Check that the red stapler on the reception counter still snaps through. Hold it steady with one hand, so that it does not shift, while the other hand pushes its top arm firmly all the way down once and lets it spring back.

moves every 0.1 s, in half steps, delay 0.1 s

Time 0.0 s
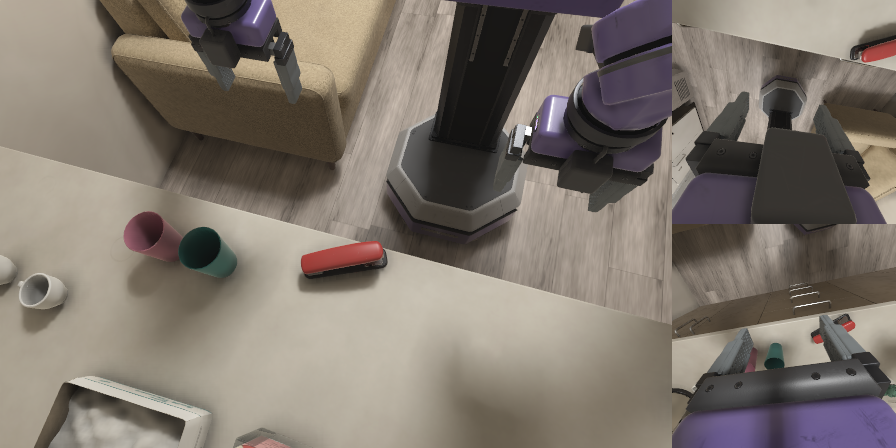C567 R458604344500600500595500469094e437583418 L546609301500600500405500531094e609538354

hold
R501504496500494500500 L497502500
R502510489499486499500 L492504500496500502500
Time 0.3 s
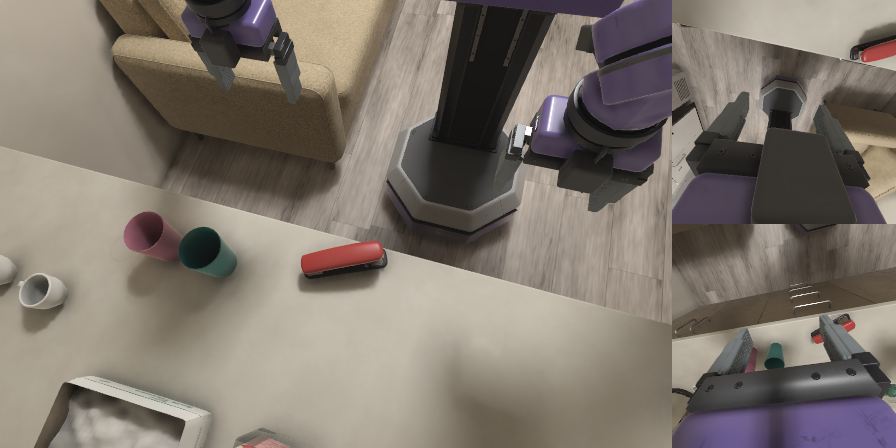C567 R458604344500600500595500469094e437583418 L546609301500600500405500531094e609538354

R503516476499476499500 L482508502493502502500
R503522467497466497500 L475510501492502503500
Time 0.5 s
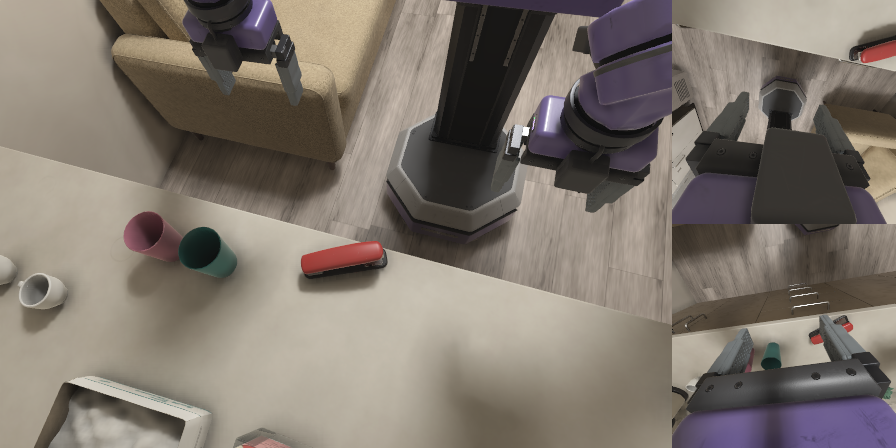C567 R459605343501600500597499474094e437583418 L545609301500600499405500531094e609538354

R503520470497470497500 L476510502492502503500e498506493
R504514484499482499500 Le518516475
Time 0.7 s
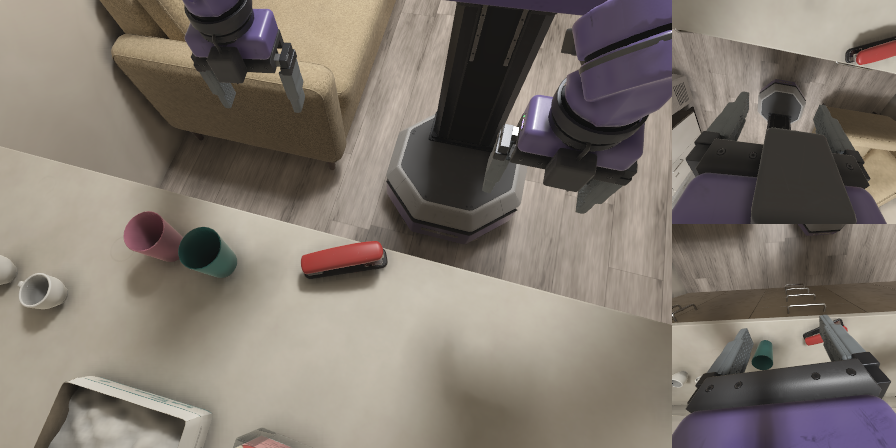C567 R459607340502600499599498485094e438584416 L543610301499600496405500532094e607538355

R503504494 L496502502499500501500e534524461
Le538532454
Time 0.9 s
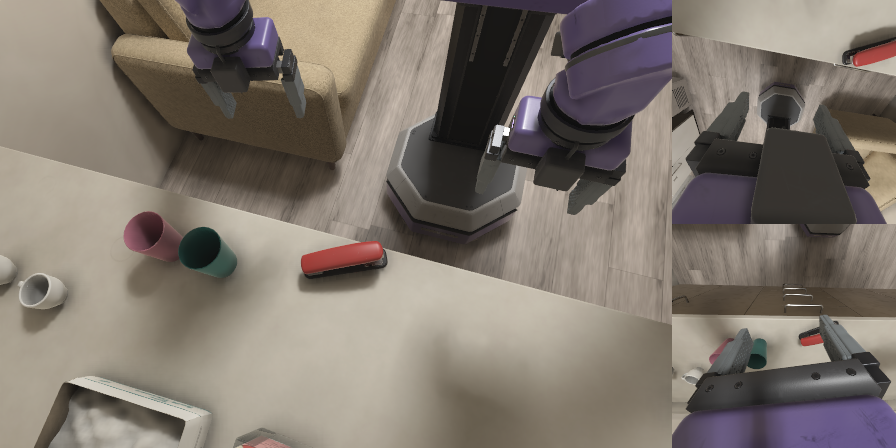C567 R459608339502600499599498490094e438584415 L541611301498600495405500532094e608539353

R501498499499498501500 L501500499500500500460e535536454
R501508490499488499500 L493504499496500502460e522528468
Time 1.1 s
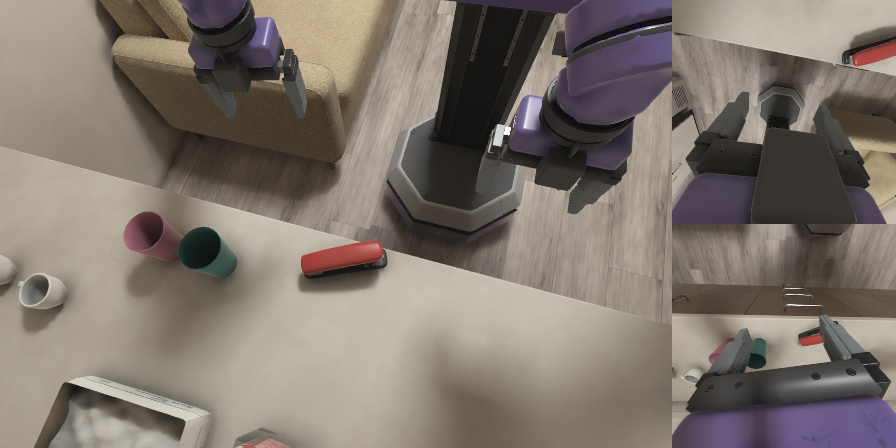C567 R459608338502600499599498490094e438584415 L542611301498600495405500532094e612542349

R502518474497472497500 L479508499494500503460
R503528465497462497500 L470512502490502505460
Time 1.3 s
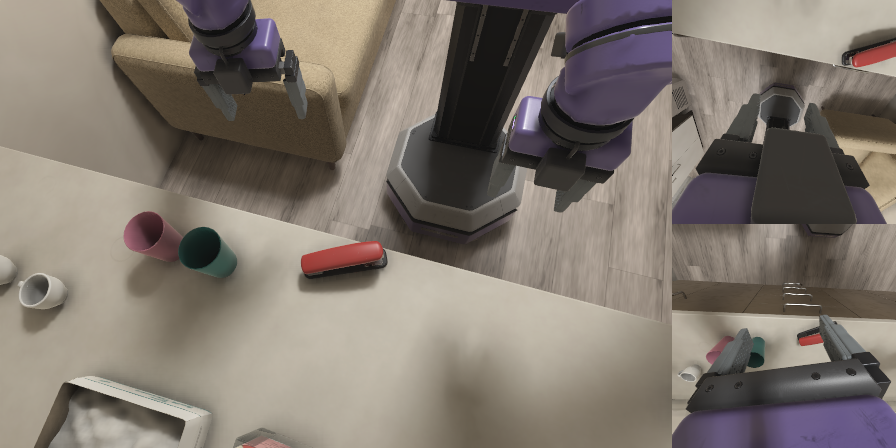C567 R459609337502600498600498494094e438584414 L541611301498600493405500532054e615545346

R506530462496456499500 L468514502490502505460
R506530462497456497500 L469514501489502503463
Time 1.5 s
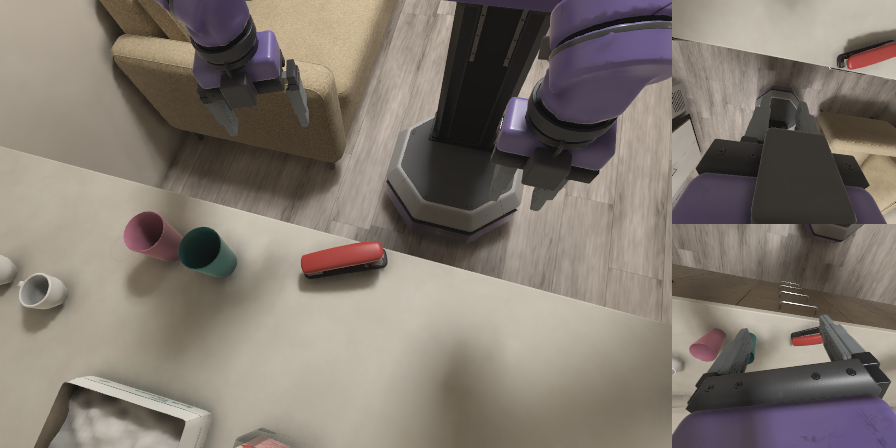C567 R460611334503600498600497508094e439585412 L538612301496599490406500533022e614545345

R507528460496456496500 L470514502490502505500
R507528460496458496500 L470514502489502503500
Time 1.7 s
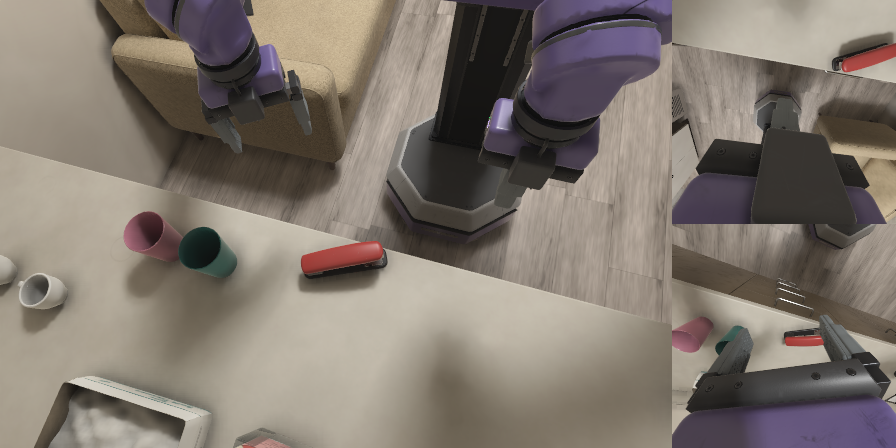C567 R460614330505600497597496522094e440586410 L535614301495599487406500533000e612545346

R507530460496458499500 L469514501490502505500
R506530462496458499500 L469514501489502506500
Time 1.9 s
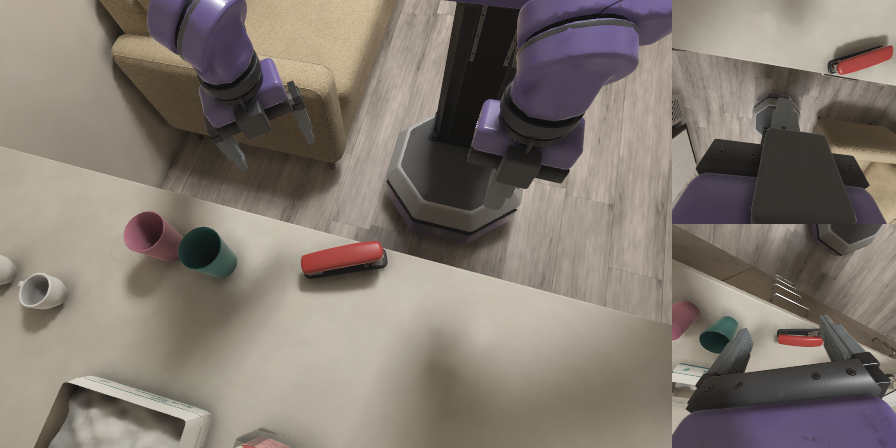C567 R461617326507600497593495535094e441587407 L532615301494599484406500534000e610545346

R506530462496456499500 L469514501489502506500
R506530462496456496500 L470514502487502505500
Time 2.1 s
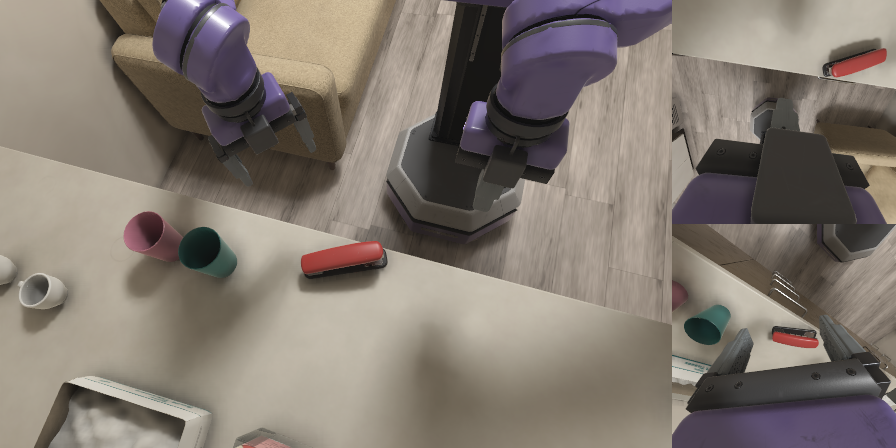C567 R461620323507600497588495548094e442587405 L529616301492598481406499535000e608545347

R506530462496456496500 L469514501489502503500e482504502
R506530462494458497500 L469514501490502505500
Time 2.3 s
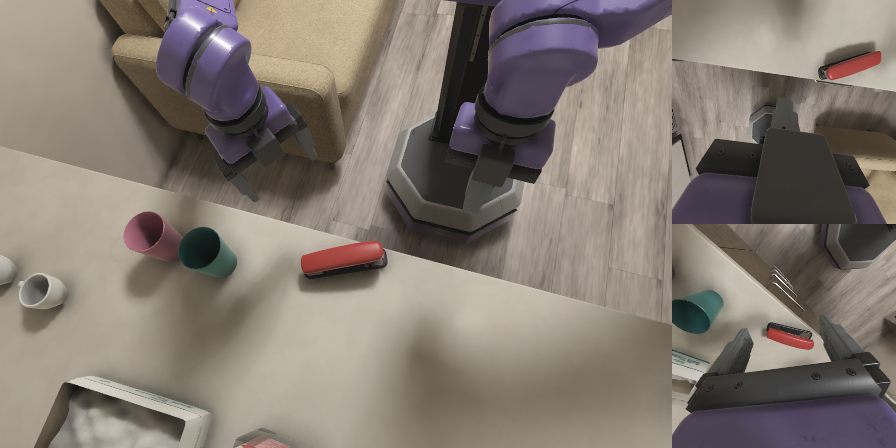C567 R462623319509600497580495560094e443588402 L526618302491597477406500535000e607545347

R506530462496458499500 L469514501490502505500
R507530463496458499500 L470514502490502505500
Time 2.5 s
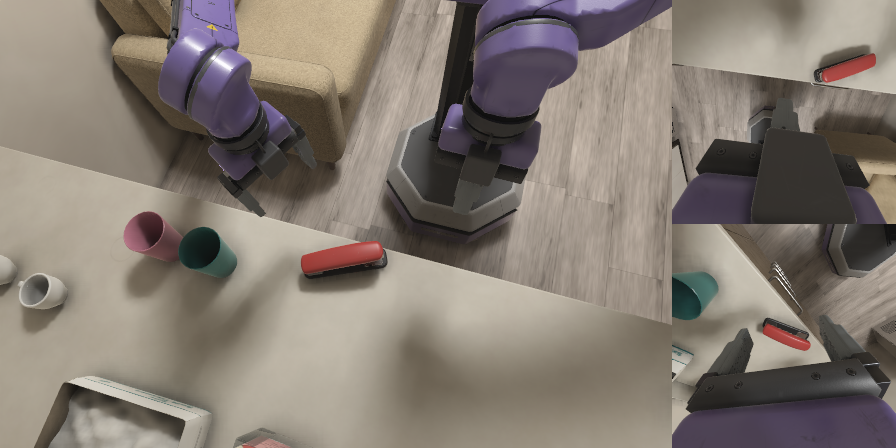C567 R463626316510599497571495571094e445589399 L523619302489596474407499536000e605546347

R506530464497458497500 L470514502489502503500
R506530464496458496500 L470514502487502505500
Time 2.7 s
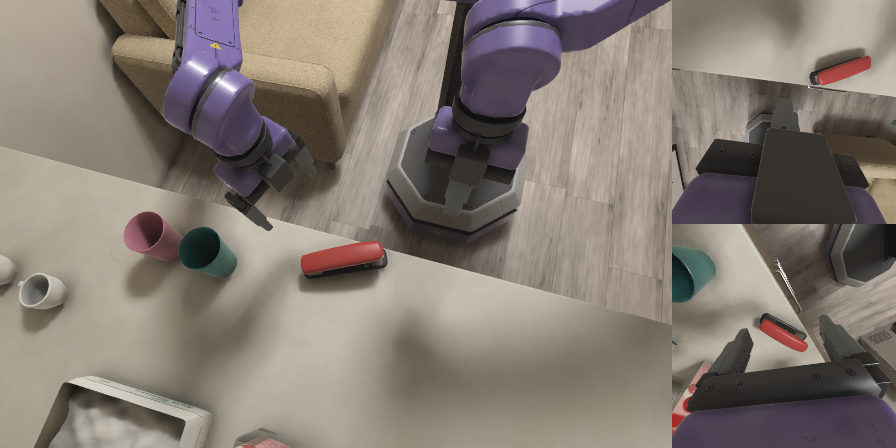C567 R463628312511599497560495580094e447589396 L521620302488595471407500536000e603546348

R506530464496458496500 L469516501487502505500
R506532464494456497500 L470516502490502505500
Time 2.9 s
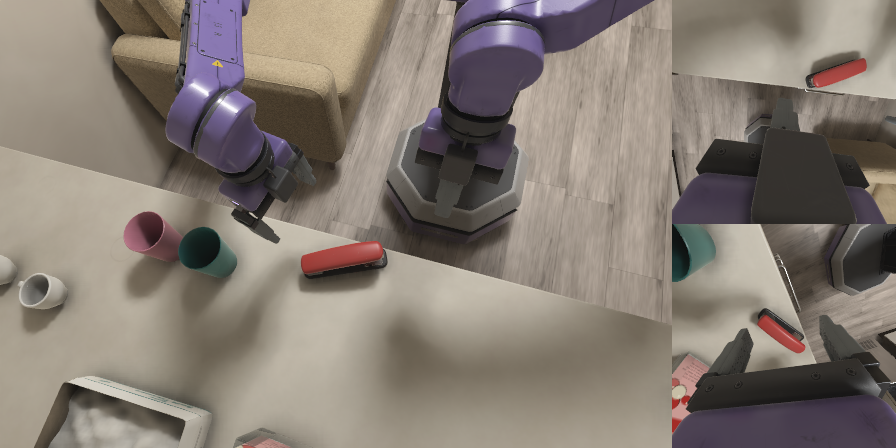C567 R464631309513599498548495587094e449590393 L518622302487594467407500537000e600546349

R506532464496456499500 L470516502490502505500
R506534464496458499500 L472516501490502505500
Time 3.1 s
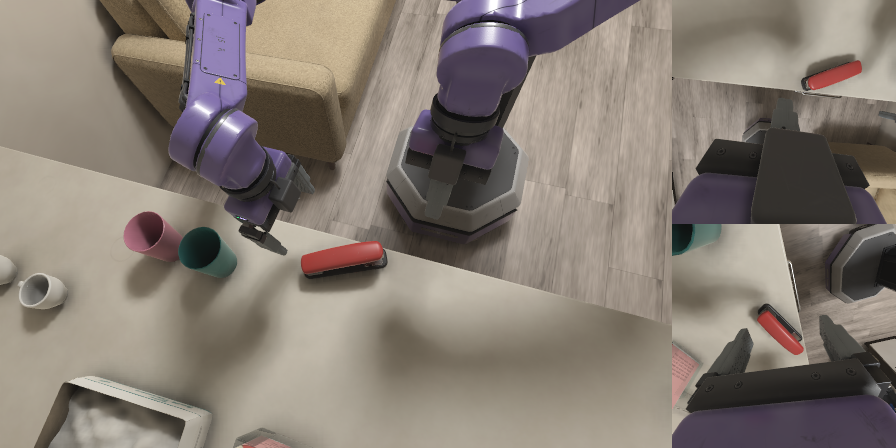C567 R464634305515599499535496593094e451590390 L515623302485592465407500538000e598546350

R506534464496458499500 L472516501489502506500
R506534467496458499500 L473518502490502505500
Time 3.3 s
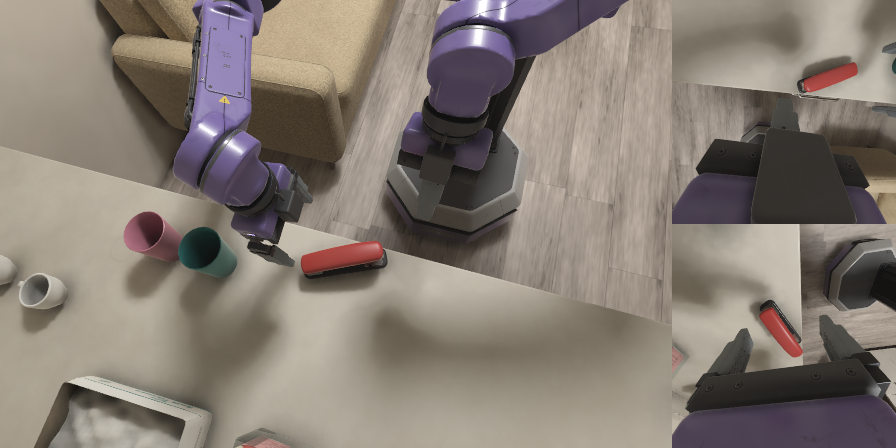C567 R465637302515599500522497597094e454591387 L512625302484591461408500538000e596547351

R505534469494456497500 L473518502489502503500e476508508
R503532473497462497500 L477518501489502503500
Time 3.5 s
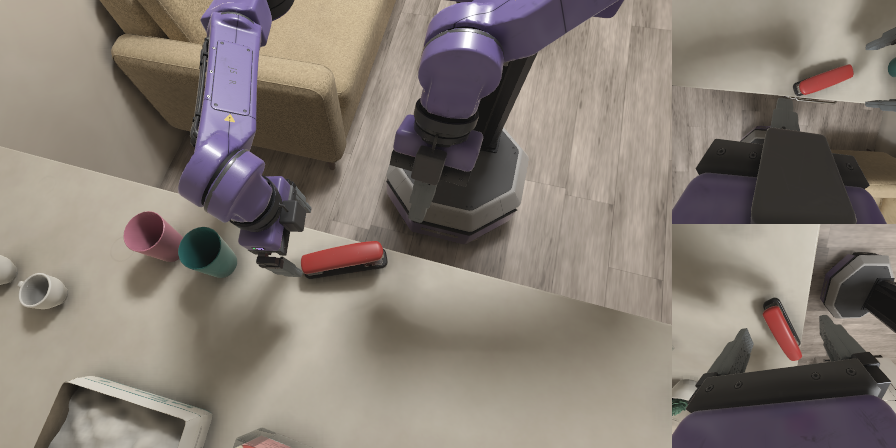C567 R465641299516599501508498600094e458592383 L510627302482589459408500539000e594547352

R504528479497468497500 L480514501492500503500
R502518486497478500500 L489510500494500503500
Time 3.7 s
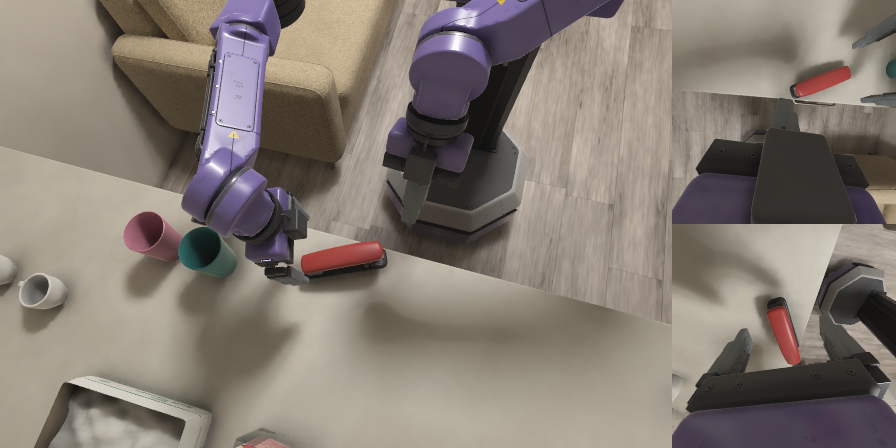C567 R465644297517599502496499600094e462593380 L507628302481588456408500539000e591548352

R503510491497488500500 L493504502
L499502501
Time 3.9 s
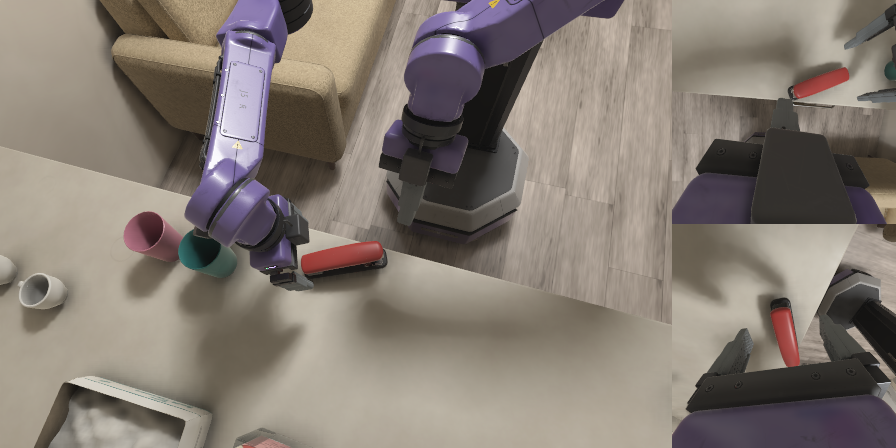C567 R466645295517598502489500599094e465593378 L506629302481587454408500539000e590548353

hold
R500500500500500500500 L500500500
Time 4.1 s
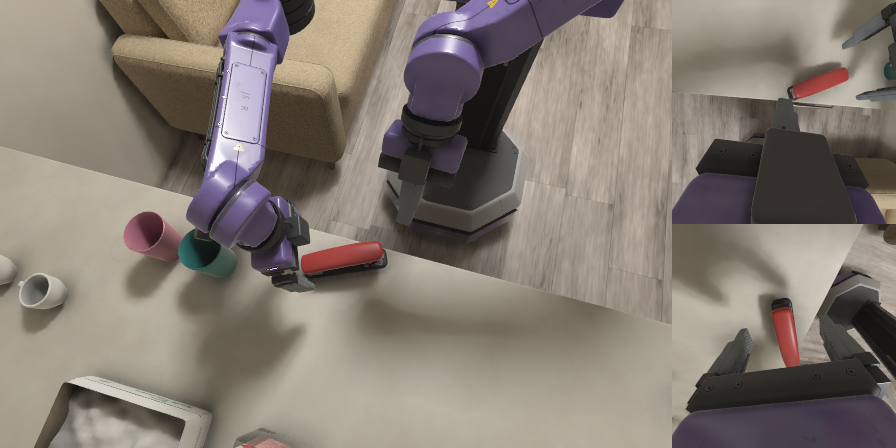C567 R466646295517598502488500599094e465593377 L506630303481587454408500539000e590548353

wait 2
R503522500 L493504496
R504546498 L483508489
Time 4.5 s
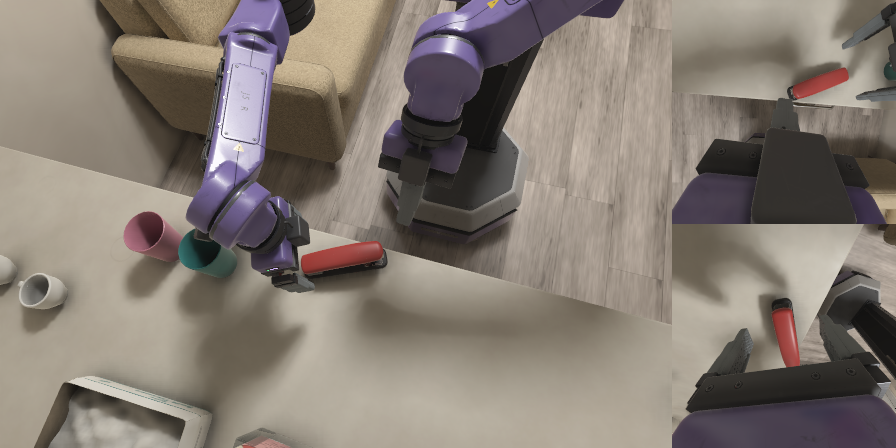C567 R466646295517598502488500599094e465593377 L506630302480587454408500539000e590548353

R506566500 L471516481
R504570498500500500474 L461520474
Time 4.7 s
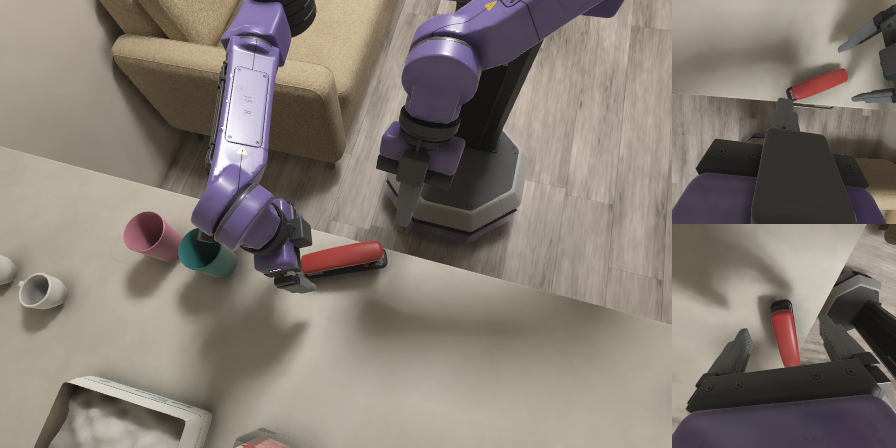C567 R466649295517598502488500599094e466595377 L505630302480587454408500539000e588550353

R504562498 L457524473
R506550500 L458528474
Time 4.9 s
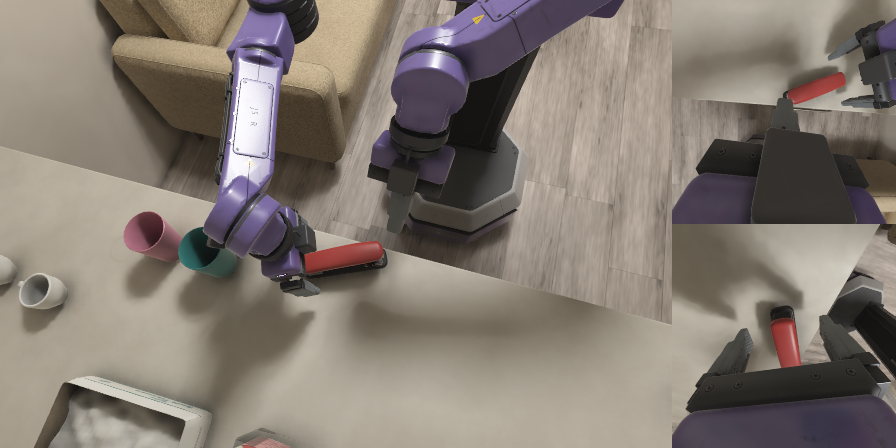C567 R467656295517598502488500599090e466598377 L501632299481587454408500539000e585553352

R504532501 L463534479e471560484
R501518501500500500462 L470538480e478562479
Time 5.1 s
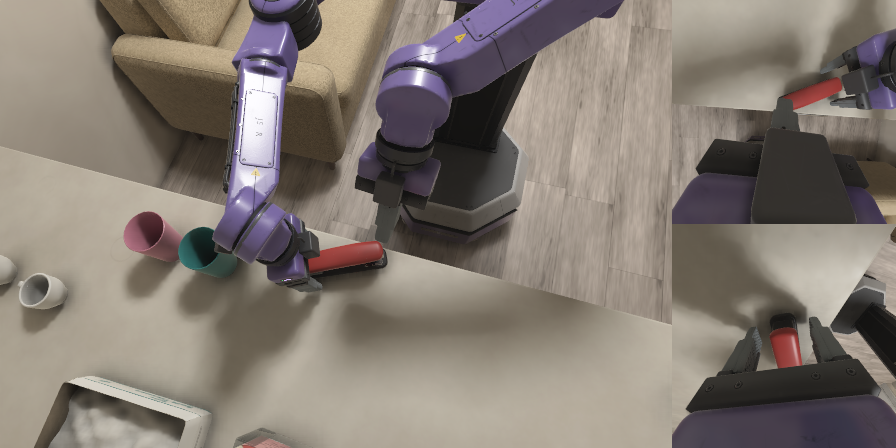C567 R467661295517598502488500599068e467601377 L497634297481587454408500539000e582558351

R500506500 L478540485e485552483
L487540491e490540488
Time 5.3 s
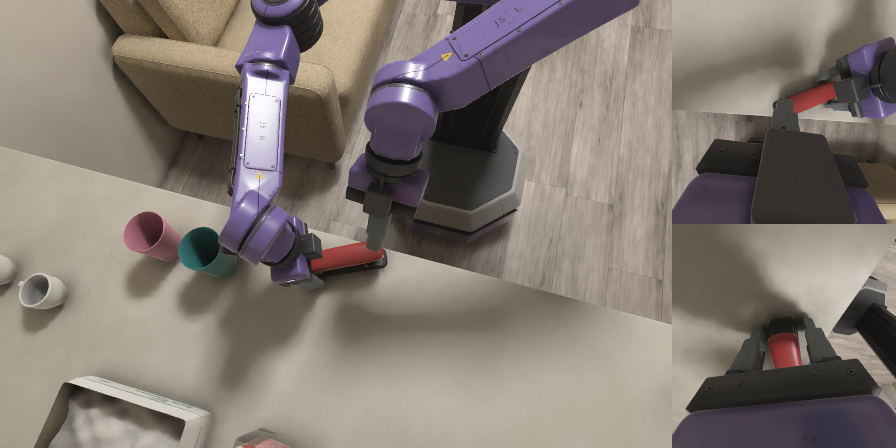C567 R467663295517598502488500599039e467602377 L494638295481587454408500539000e579564349

L493534496e497528492
L499524499e501520490
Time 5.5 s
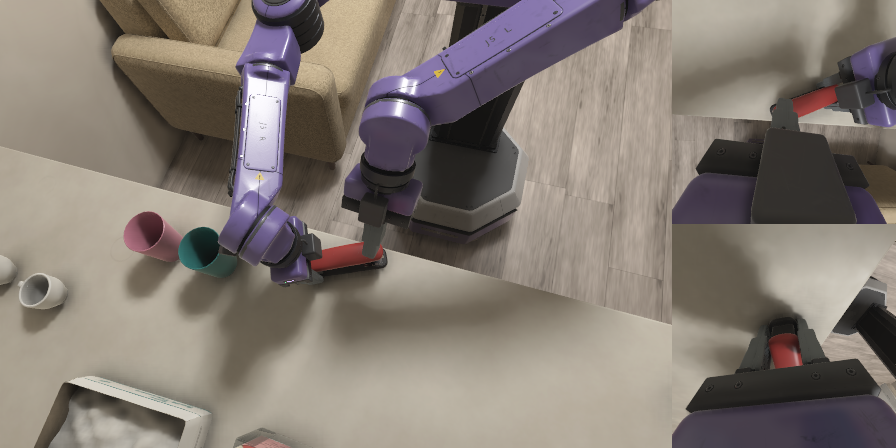C567 R467663295517598502488500599038e467602377 L493642294481587454408500539000e578568348

L500512500e503510494
hold
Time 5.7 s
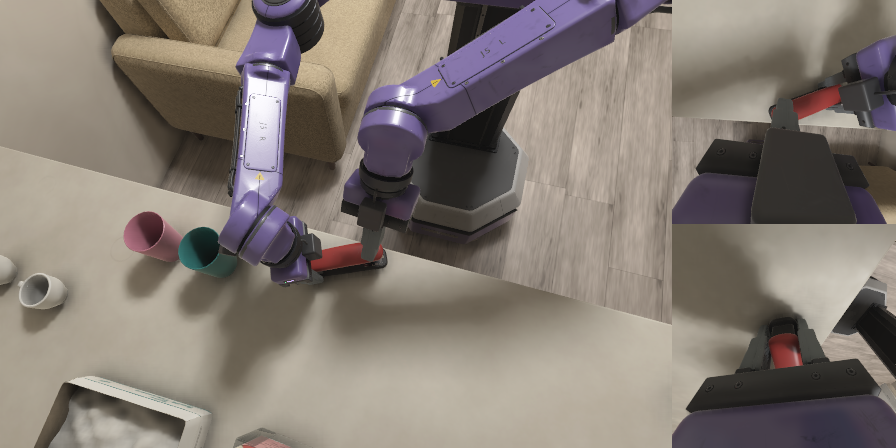C567 R467663295517598502488500599038e467602377 L492644294481587454408500539000e578571347

L500502500
hold
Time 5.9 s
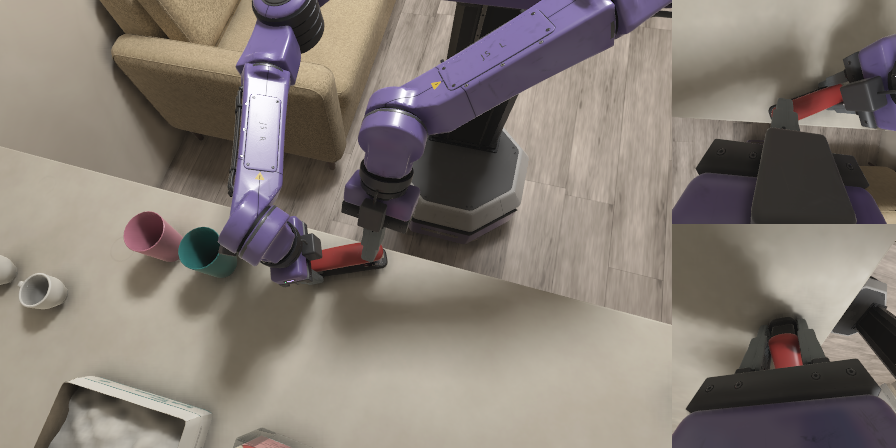C567 R467663295517598502488500599038e467602377 L492645294480587454408500539000e578571347

hold
L501512499
L501524499
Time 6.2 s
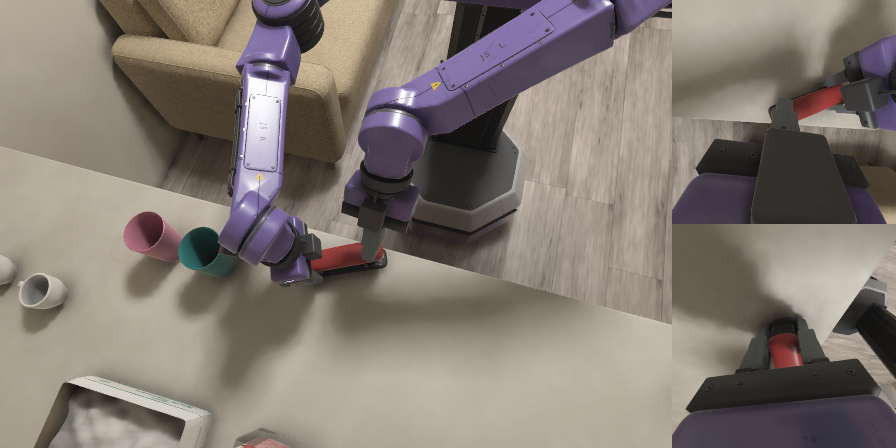C567 R467663295517598502488500599038e467602377 L492645294480587454408500539000e578571347

R500502497 L503534500
R500504497 L501536501e500522492
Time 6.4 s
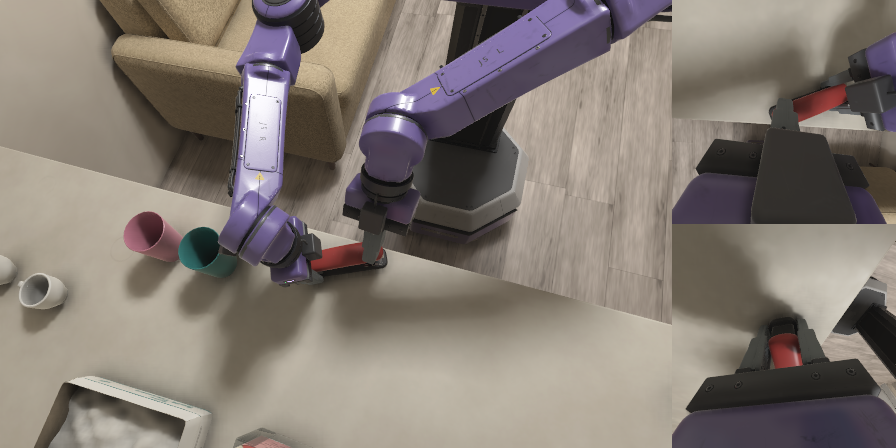C567 R467663295517598502488500599038e467602377 L493648294481587454408500539000e578572347

L503538500e504526487
R498506496 L503546500e504530487
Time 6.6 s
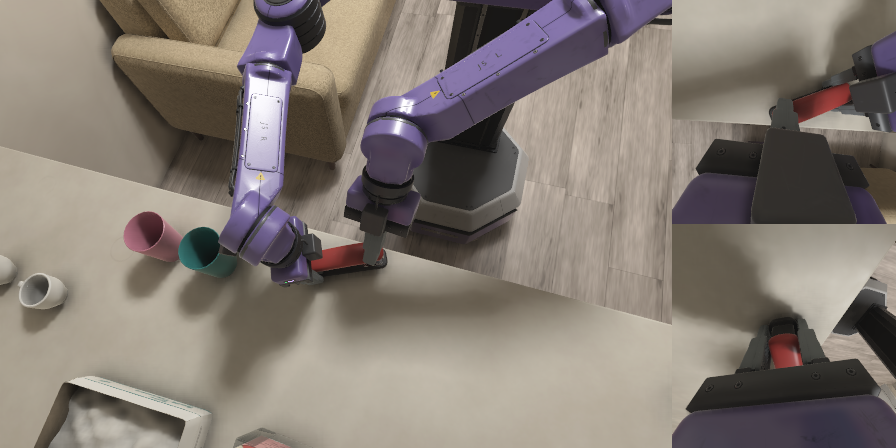C567 R467663295517599502488500599038e468602376 L493650294480586453408500539000e578573346

L501546499
L500546500
